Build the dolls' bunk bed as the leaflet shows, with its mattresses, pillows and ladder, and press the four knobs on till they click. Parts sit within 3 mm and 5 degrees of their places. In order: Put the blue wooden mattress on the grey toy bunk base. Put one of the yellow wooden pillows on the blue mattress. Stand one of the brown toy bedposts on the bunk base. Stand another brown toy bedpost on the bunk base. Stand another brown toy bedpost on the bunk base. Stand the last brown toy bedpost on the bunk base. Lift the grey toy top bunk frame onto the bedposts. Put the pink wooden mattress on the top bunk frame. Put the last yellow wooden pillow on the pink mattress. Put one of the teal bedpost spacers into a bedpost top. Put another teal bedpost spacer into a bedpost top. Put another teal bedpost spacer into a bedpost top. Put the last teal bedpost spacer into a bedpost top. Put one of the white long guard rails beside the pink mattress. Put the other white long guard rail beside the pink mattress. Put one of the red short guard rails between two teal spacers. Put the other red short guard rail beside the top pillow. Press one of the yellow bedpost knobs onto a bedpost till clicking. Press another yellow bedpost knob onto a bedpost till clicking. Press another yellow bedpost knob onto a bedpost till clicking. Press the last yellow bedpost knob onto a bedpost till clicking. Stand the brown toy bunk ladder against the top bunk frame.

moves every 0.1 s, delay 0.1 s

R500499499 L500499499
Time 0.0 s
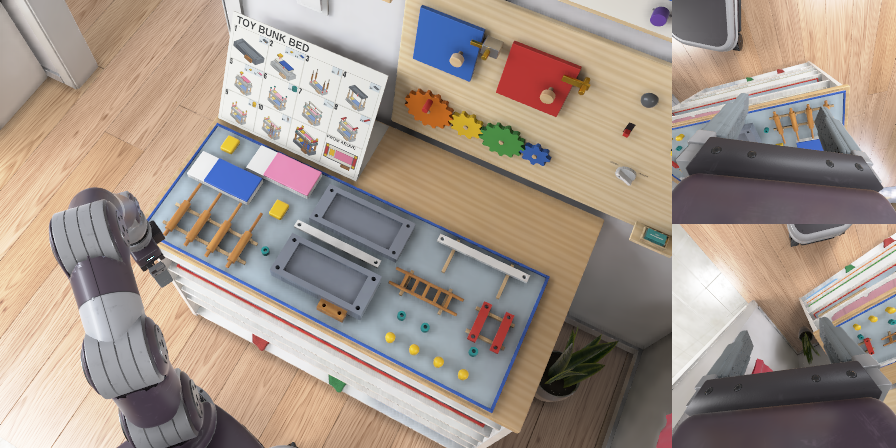C565 R568802250499600499440500580094e528691233 L401815376500600500440500580094e414700338

B502503503
B506510510
B513520519
B519530528
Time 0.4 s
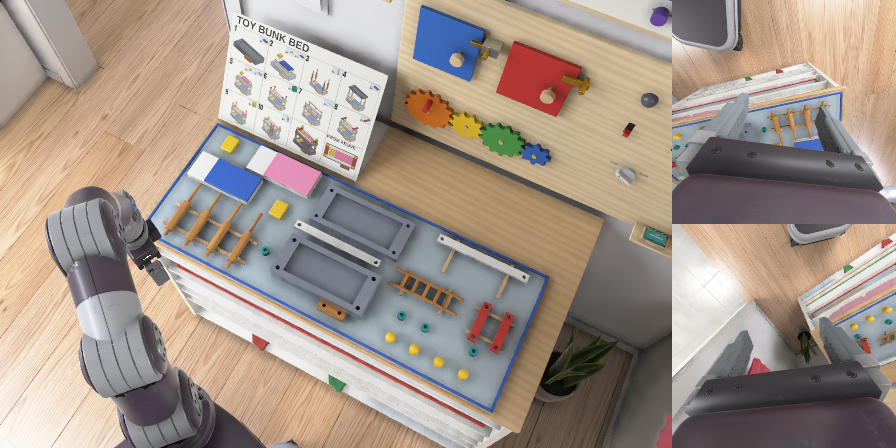C565 R568802254499600500438500579094e528691236 L398814377500600501439499579094e413700340

B524539537
B528547544
B532552550
B534556553
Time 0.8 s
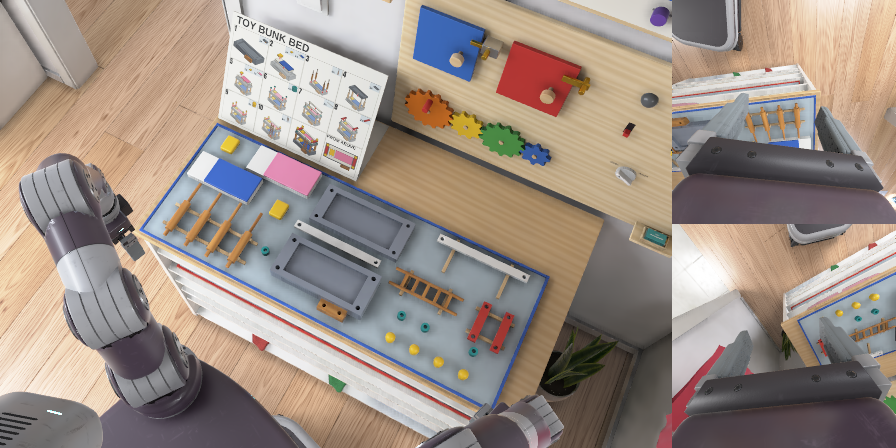C565 R565802283499600499431500572094e527691263 L384815389500600500431500573094e401700354

B534557554
B534557554
B533555552
B530551548
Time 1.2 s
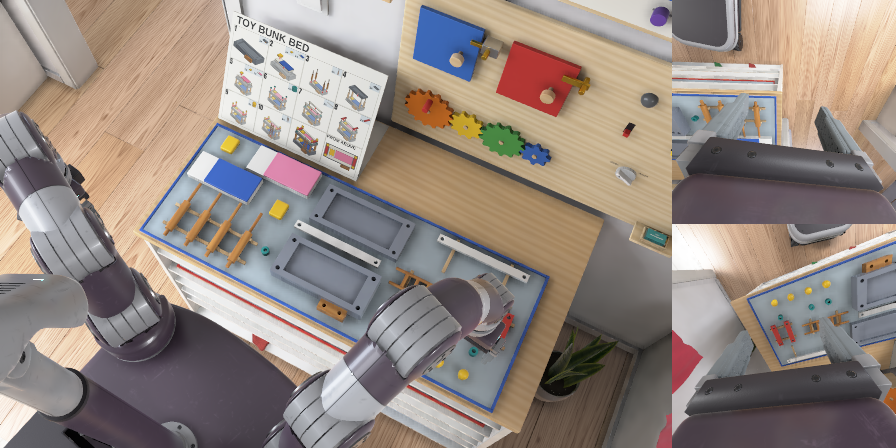C565 R552802335499600499419500559094e519691302 L355815407500600500420500560094e381700373

B526544542
B522536534
B517526525
B511516516
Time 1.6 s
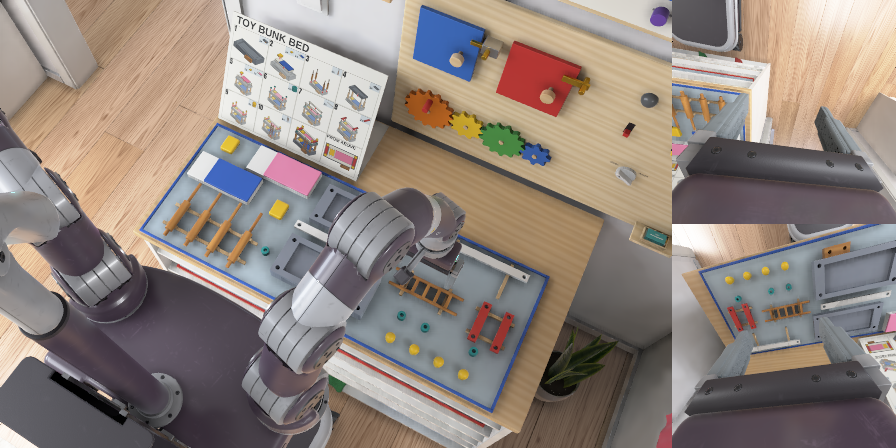C565 R537801367500600499413501549094e508691333 L333815416500600500413500550094e363700386

hold
hold
hold
hold
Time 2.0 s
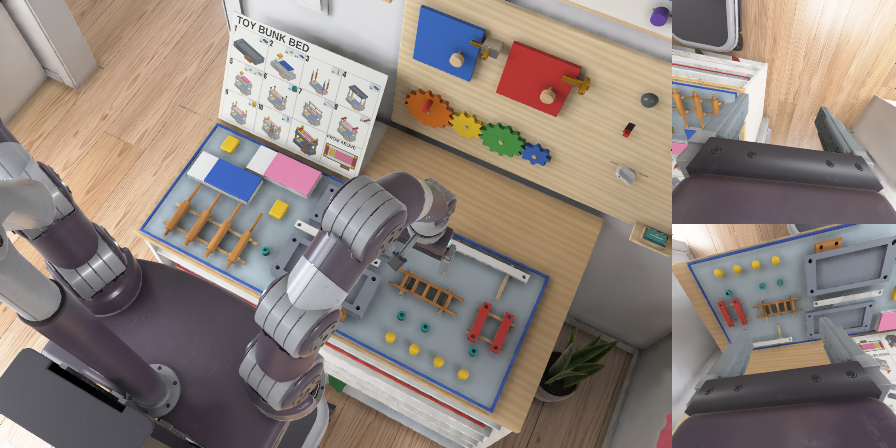C565 R536802371500600499412500548094e506691340 L331815417500600500412500548094e359700388

hold
R499500501
hold
hold
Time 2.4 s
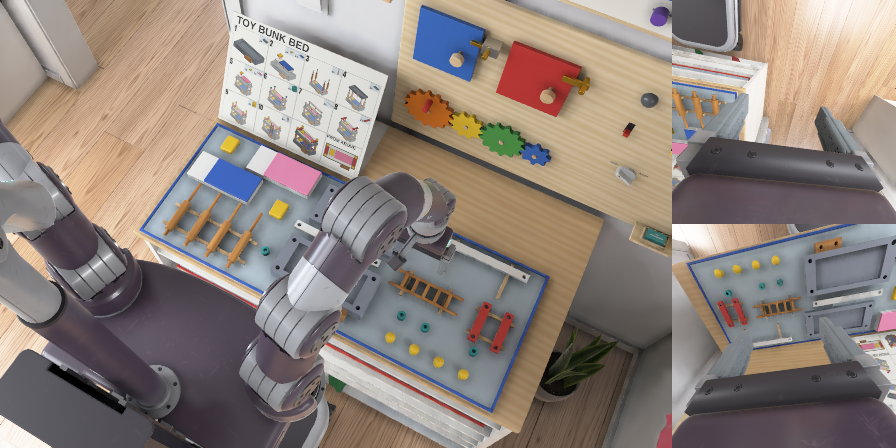C565 R535802372500600499412500548094e506691340 L331815417500600500412500548094e358700388

hold
R500502499 L500502499
R500509499e500509500 L500509499e500509500
R500517499e500518500 L500517499e500517500
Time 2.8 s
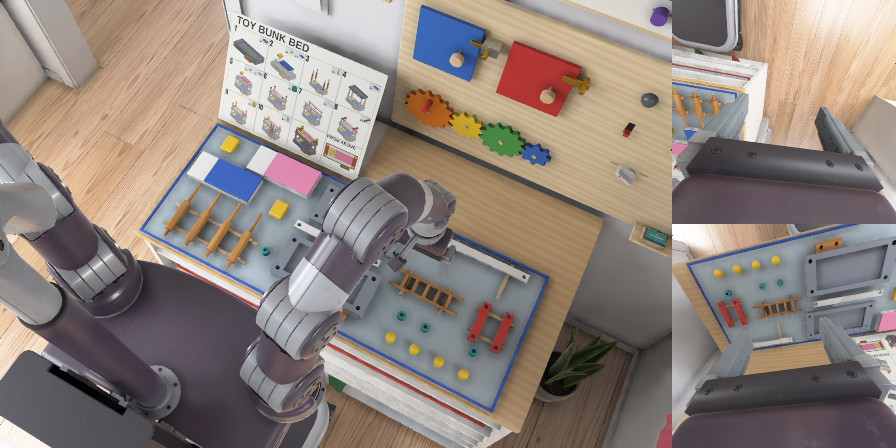C565 R535803371500600499412500548094e506691340 L331816417500600500412500548094e358701389

R501523499e501523501 L500522499e500523500
R501525500e502523502 L500524499e499524502
R500523499e501522501 L501522499e499522501
R500520499e500521500 L500520500e500520500
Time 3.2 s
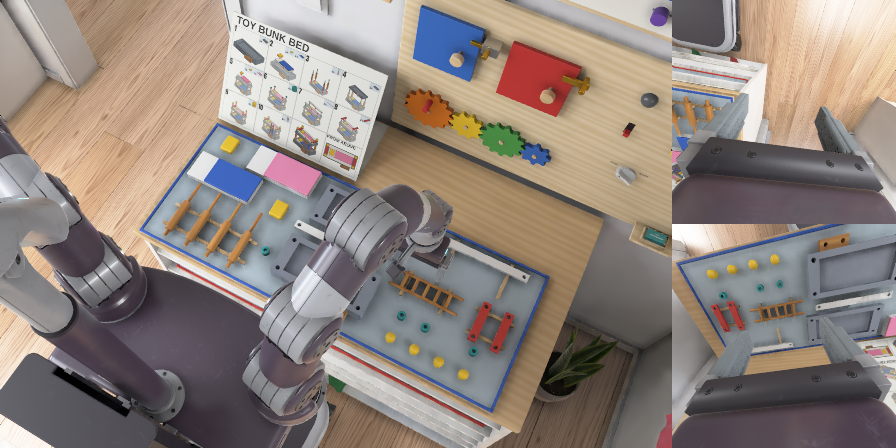C565 R535813371500600499412500548094e507700340 L331826417500600500412500548094e358709389

R500518499e499520499 L500518500e501520499
R500515499e498518497 L500514499e502518498
Re498511497 L500507499e502510497
R501501499
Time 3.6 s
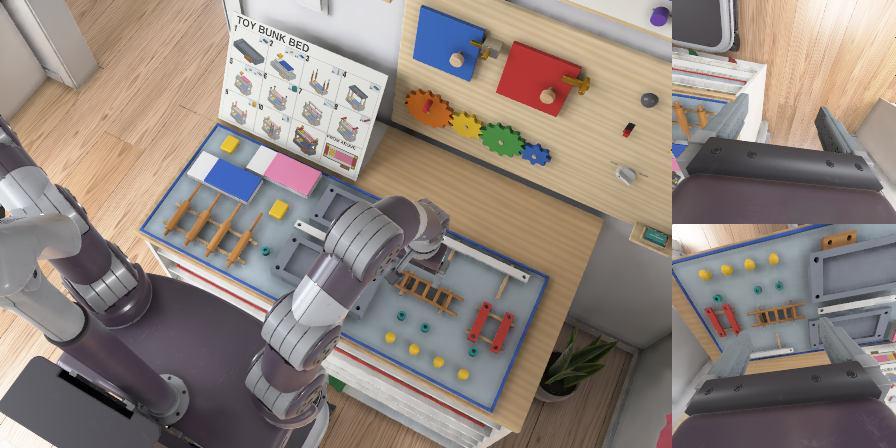C565 R535819371500600499412500548094e506708340 L331833417500600500412500548094e358718389

hold
hold
hold
R508496492500503500500 L511496503500505500500
R519494483500508500500 L523494509500511500500
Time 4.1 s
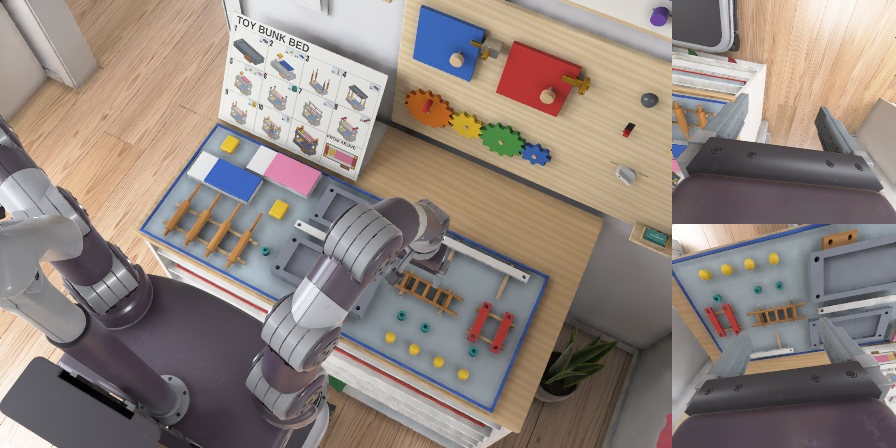C565 R535820371500600499412500548094e506709340 L331833417500600500412500548094e358719388

R532499473500513500500 L538497515500519500500
R542508467500516500500 L548503520500525500500
R547514463500518500500 L554508524500529500500
R548517461500518500500 L556510525500530499500
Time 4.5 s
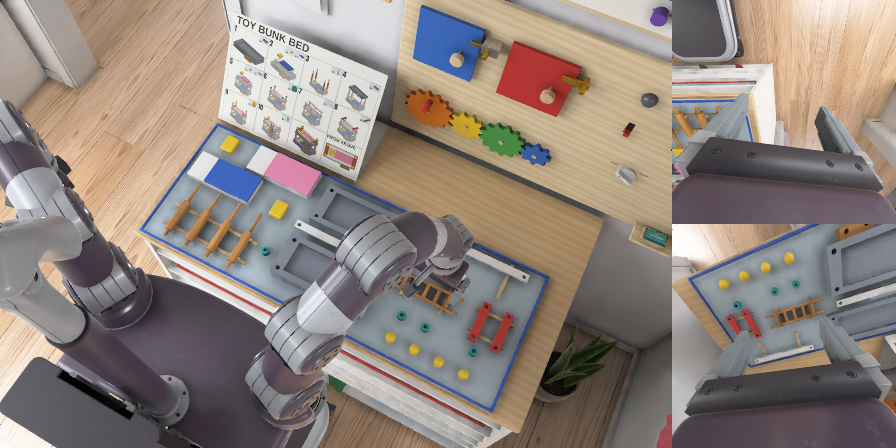C565 R547820362499600499421500562094e512710335 L345833423499600500427500569094e367717392

R546518462500517499500 L556511525501530499500
R543518464499515499500 L556512524501529499500
R537517468499512499500 L556512524501529499500
R530516474500510499500 L556513524501529498500
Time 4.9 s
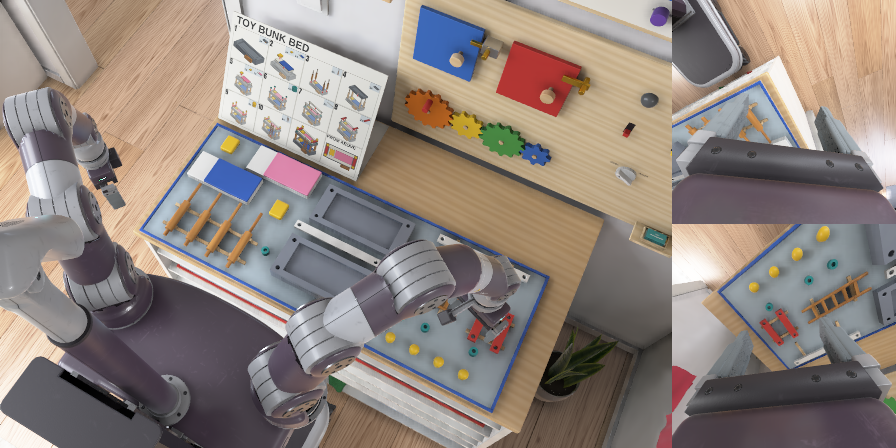C565 R566827346498600500439499579094e525717328 L368838434499600500463500593094e379720400

R521514482500507499500 L555514525501528498500
R512511489499504499500 L555515525500527499497
R505506495 L554517525500526499500
L553519524501525498500
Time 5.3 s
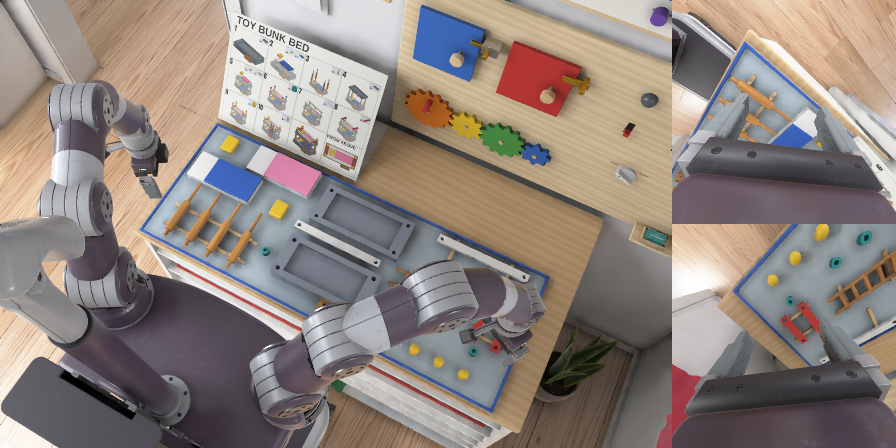C565 R575833338498600500447499585094e533724325 L392844444499600499503501600091e393726408

L551520523501523498500
R499499499 L548521521501521499500
L540523518501517499500
L530523513501513499500
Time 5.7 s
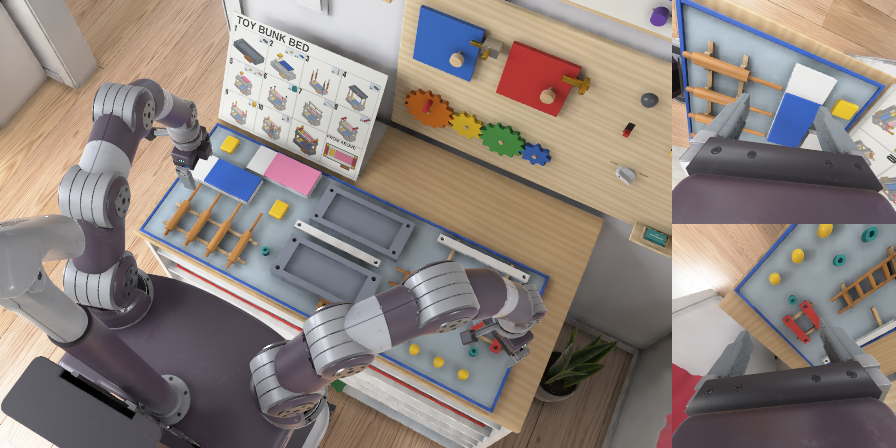C565 R576834338499600499448500585094e533724325 L413852454499600499536501593091e406737415

L518521508501508499500
L509517504501504499500
L503509502
hold
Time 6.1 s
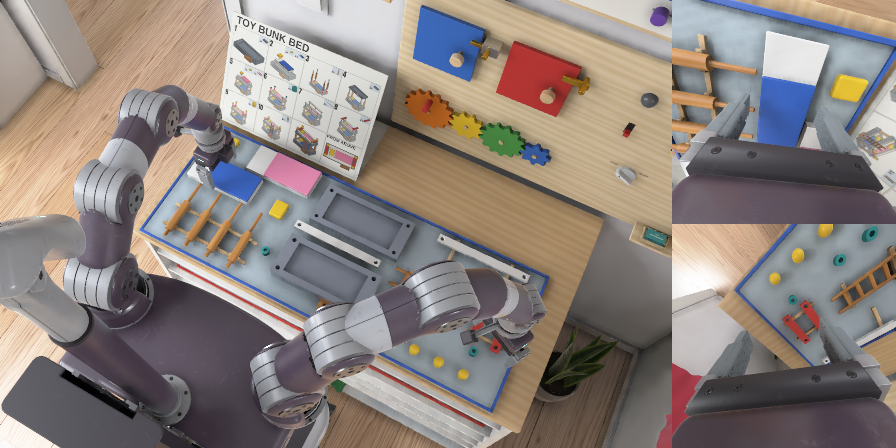C565 R576834338499600499448500585094e533724325 L422861458499600500548501588091e412747419

hold
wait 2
L499499500
hold
R498498499 L498498500
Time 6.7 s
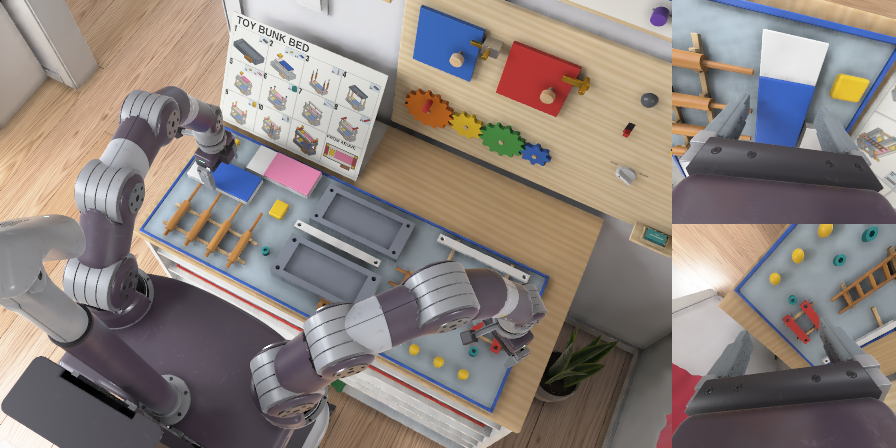C565 R576834338499600499448500585094e533724325 L423862458500600500548500588091e412747419

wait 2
L499499499
hold
L499500499
L498506500
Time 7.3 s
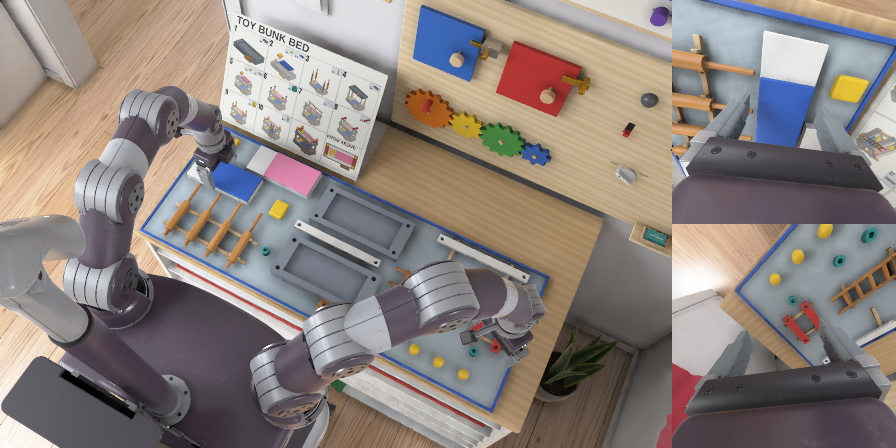C565 R576834338499600499448500585094e533724325 L422861458500600500548500588091e412747419

L496511501
L496513501
L498511500
L499507499
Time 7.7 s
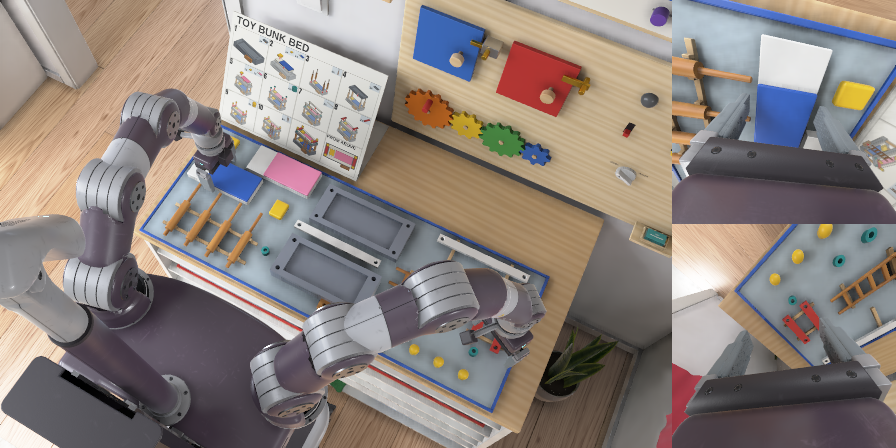C565 R576834338499600499448500585094e533724325 L421865458500600500548500588091e412750420

L500503500
hold
hold
L499499499
L499499499500499500474
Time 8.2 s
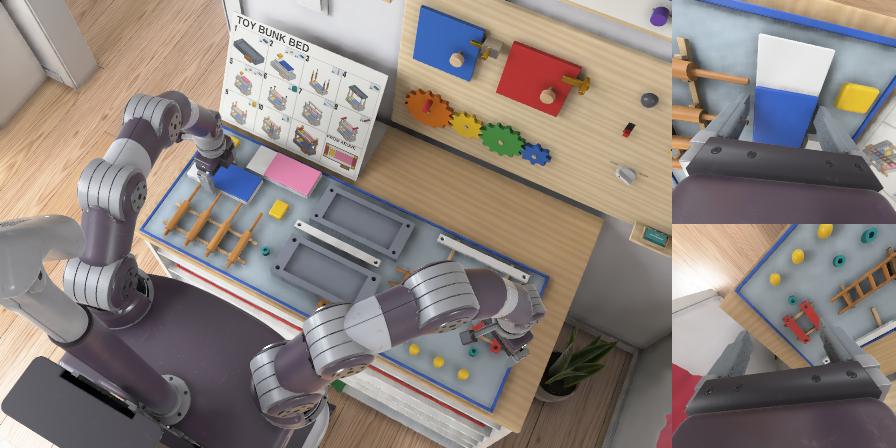C565 R576834338499600499448500585094e533724325 L421868458500600500548500588091e412752421

hold
L499500499
hold
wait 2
L503488495
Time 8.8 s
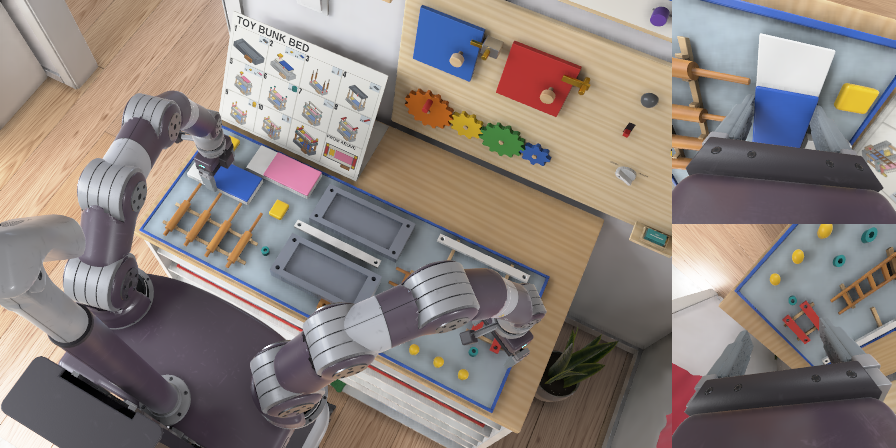C565 R576834338499600499448500585094e533724325 L421868458500600500547500588077e412752421

L509476489
L521468478500499499500
L532469465500498499500
L540475458
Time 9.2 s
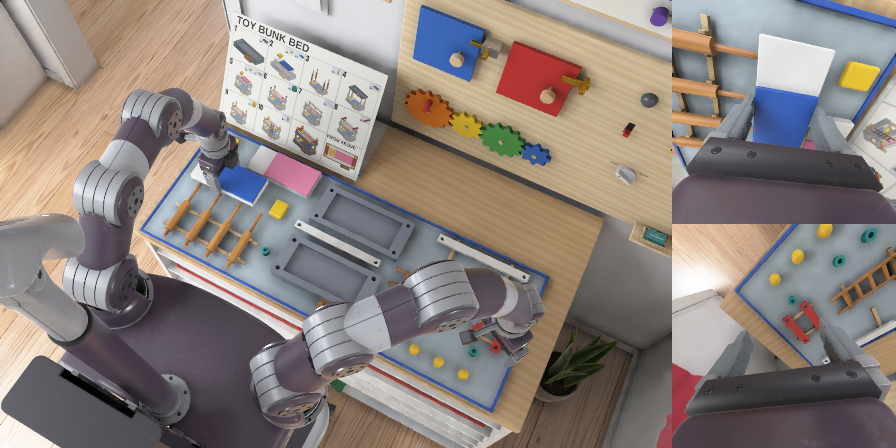C565 R576834338499600499448500585094e533724325 L427858452500600501547499588077e414744416

L544481454499499500500
L545487453
L545490452
L545492452499501499500
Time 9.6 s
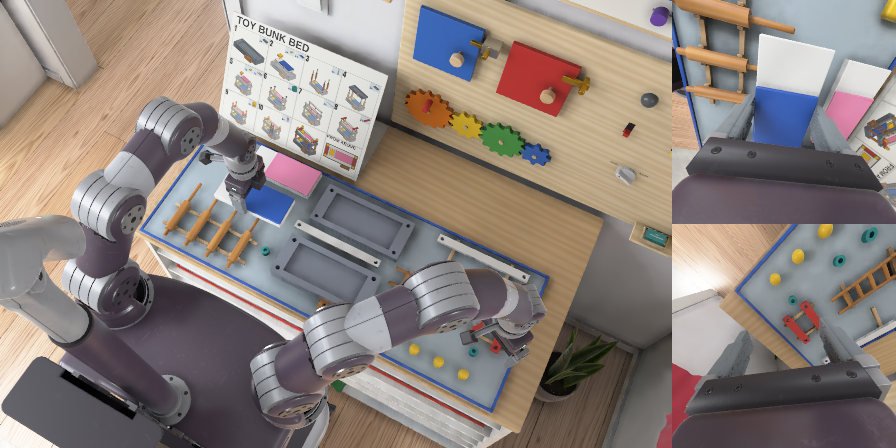C565 R576834338499600499448500585094e533724325 L446852432499600501545499589077e426734404

L545493452
L545494452499502499500
L545496451
L545497453499501499500
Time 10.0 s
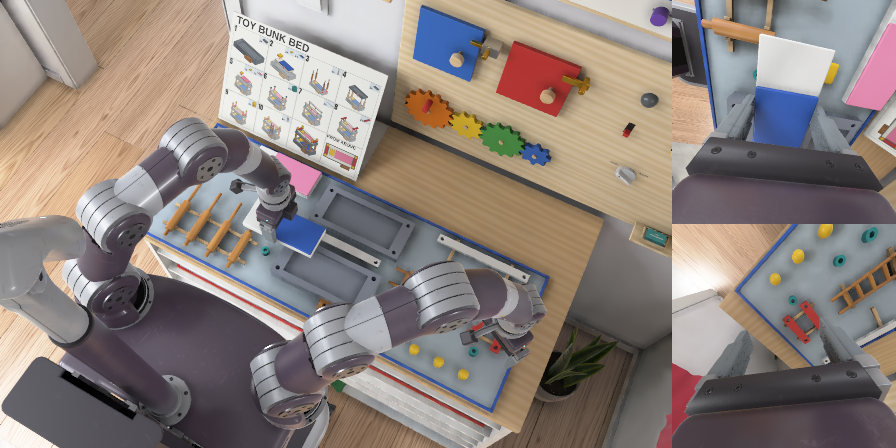C565 R576834338499600499448500585094e533724325 L464849412499600501547500588077e437731391

L543499455499501499500
L537502460
L530505467
L520508477
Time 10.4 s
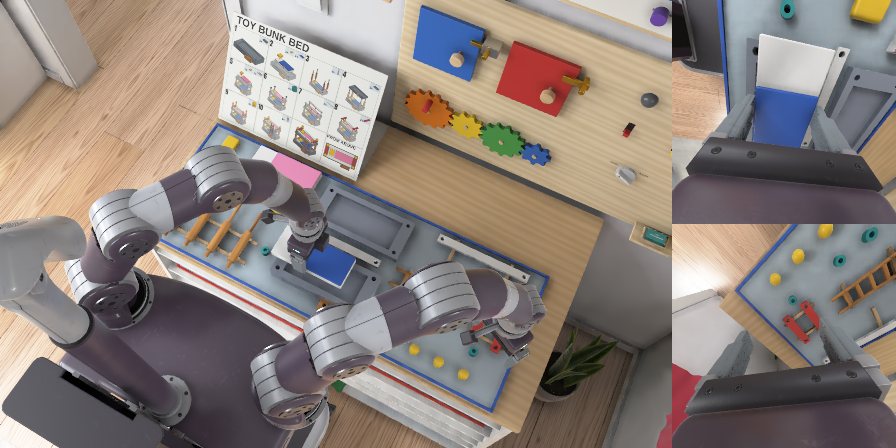C565 R576834338499600499448500585094e533724325 L481850395499600501548500588077e448733379

L512509486
L506505494
hold
hold
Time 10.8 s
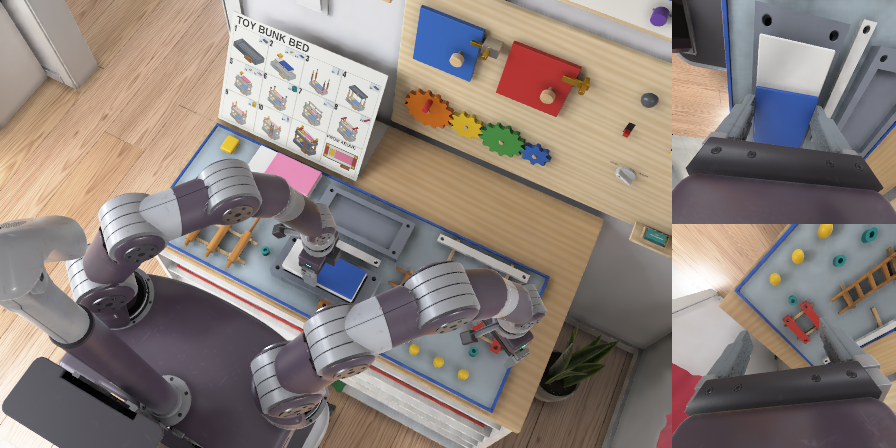C565 R576834338499600499448500585094e533724325 L486854390500600500548500588077e452737375

L499499499
hold
hold
L499498500
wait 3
L500504501
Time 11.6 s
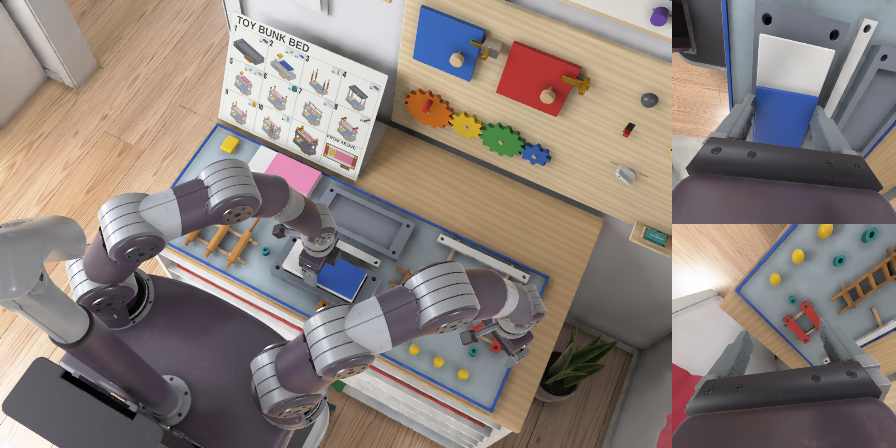C565 R576834338499600499448500585094e533724325 L486854390500600500548500588077e452737375

L501510502
L500510501
L500507500
hold
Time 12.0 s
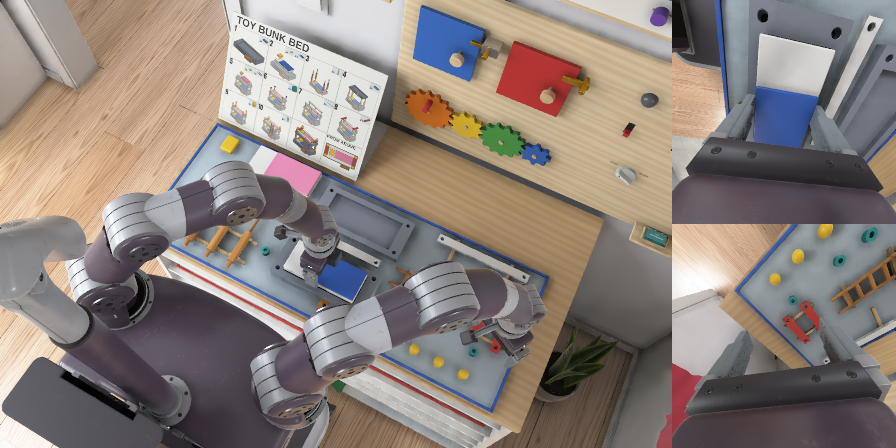C565 R576834338499600499448500585094e533724325 L487857390500600500548500588077e453740376

hold
hold
L499502500
L499505500
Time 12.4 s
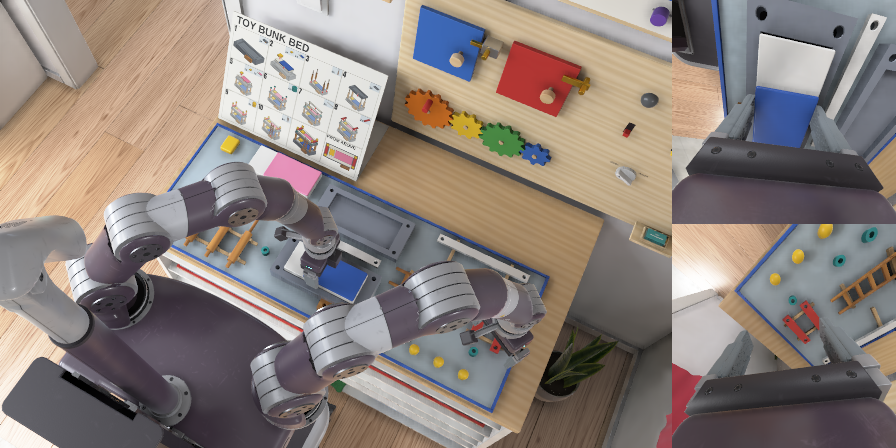C565 R576834338499600499448500585094e533724325 L487858390500600500548500588077e454741376

hold
L499500499
hold
hold
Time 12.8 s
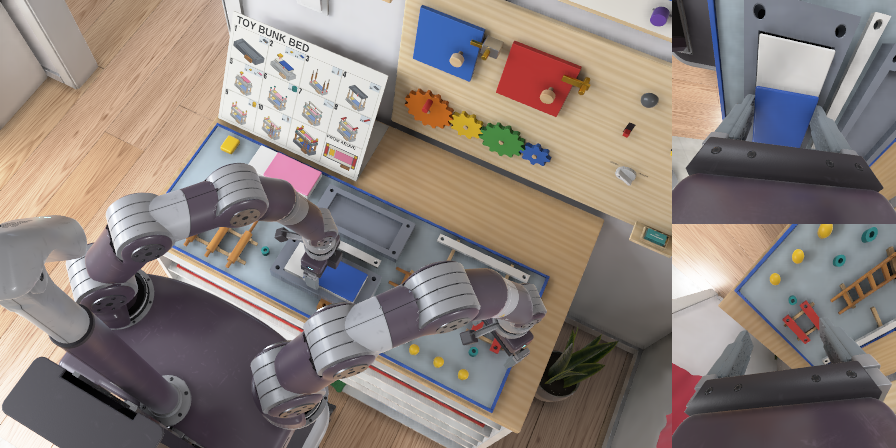C565 R576834338499600499448500585094e533724325 L487860390500600500548500588077e454742376

L498499500500500500510
hold
hold
hold
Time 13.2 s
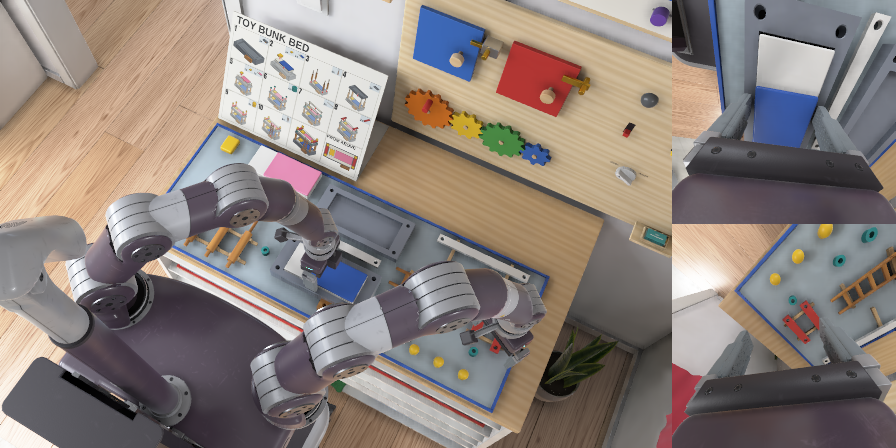C565 R576834338499600499448500585094e533724325 L487860390500600500548500588087e454742376

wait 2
L498486502
L494473508
L484470524
L474478540
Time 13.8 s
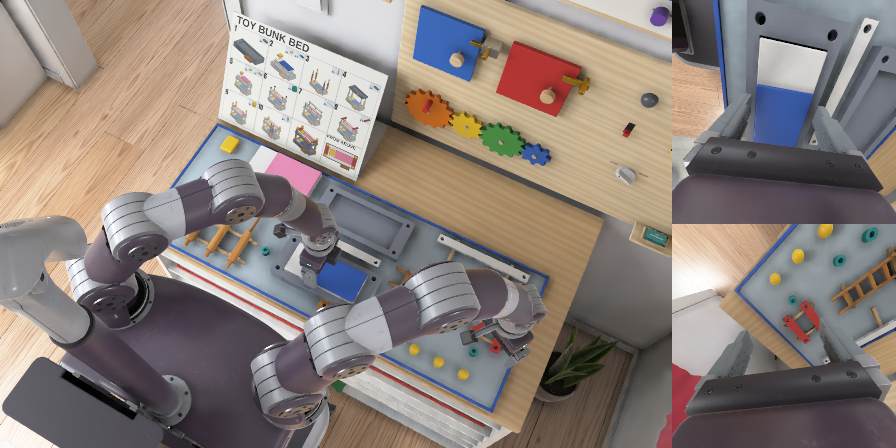C565 R576834338499600499448500585094e533724325 L486854392500600500548500588087e452738377

L468493550500499500500
L465507554500499500481
L465517554
L467520552501500500484
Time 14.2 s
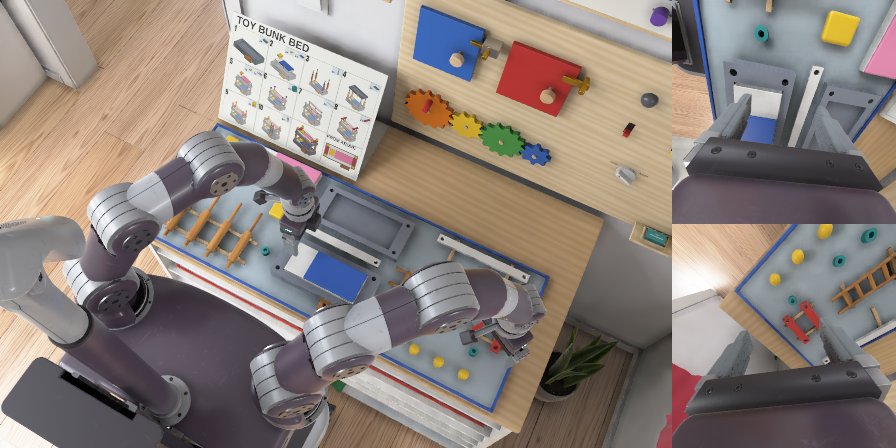C565 R576834338499600499448500585094e533724325 L474851411501600499547500588076e443735389

L471521545
L476519537
L483517525
L489514516
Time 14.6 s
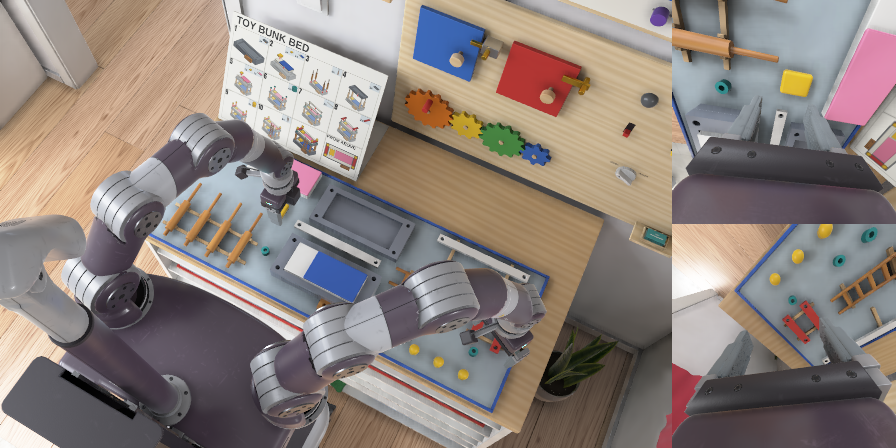C565 R576834338499600499448500585094e533724325 L462859430501600499547501588060e438743402

L494508507
L498502502
hold
hold
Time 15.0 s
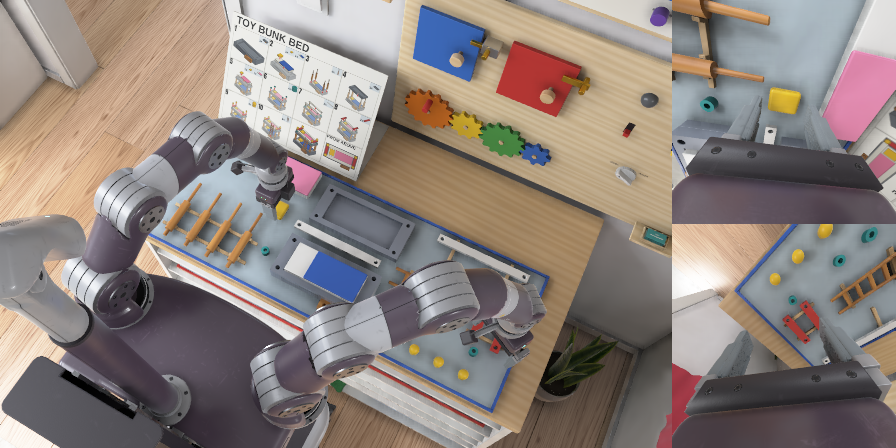C565 R576834338499600499448500585094e533724325 L460863434500600500547500588060e436747405

hold
L499506500500501500500
L499512499
L499513499500501500500
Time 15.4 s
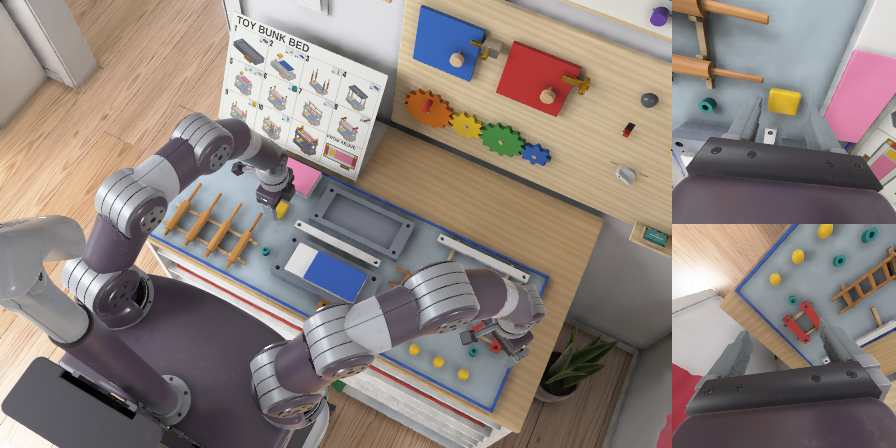C565 R576834338499600499448500585094e533724325 L459865434500600500548500588060e437748405

L499510500
L499507500
L499504500
hold
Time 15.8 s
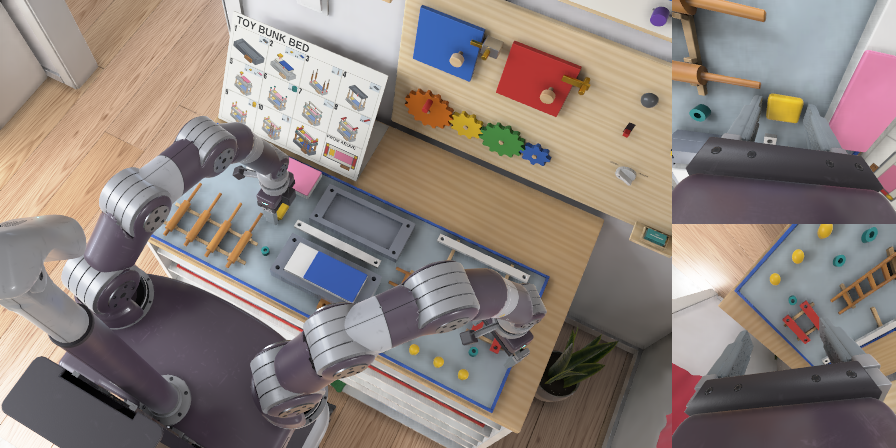C565 R576834338499600499448500585094e533724325 L460869434500600500549500587060e438752406

hold
L499499500500500500474
hold
hold
